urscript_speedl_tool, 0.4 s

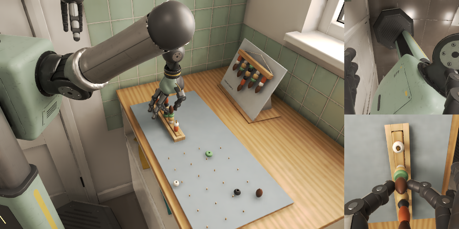R 1 616 808, -3 100 -1, -92 -3 -40, 15, tips 0 -18 144, 23 78 145, 0 15 146, -23 77 145. L -309 317 818, -7 98 -21, 38 -17 -91, 126, tips 0 76 145, 23 -74 147, 0 -74 147, -23 -74 147. Camera 728, 1 63 78, 100 -1 0

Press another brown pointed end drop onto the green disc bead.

speedl(in_tool([0.001, -0.001, 0.014, 0.00, 0.00, 0.00]), a=5) # right
rq_move(255) # right
set_thumb([0.000, 0.049, -0.028]) # right
set_index([0.000, 0.006, -0.004]) # right
set_middle([0.000, -0.071, -0.054]) # right
set_ring([0.000, 0.010, -0.005]) # right
speedl(in_tool([0.000, 0.000, 0.000, 0.00, 0.00, 0.00]), a=5) # left
rq_move(0) # left
set_thumb([0.000, 0.000, 0.000]) # left
set_index([0.000, 0.000, 0.000]) # left
set_middle([0.000, 0.000, 0.000]) # left
set_ring([0.000, 0.000, 0.000]) # left
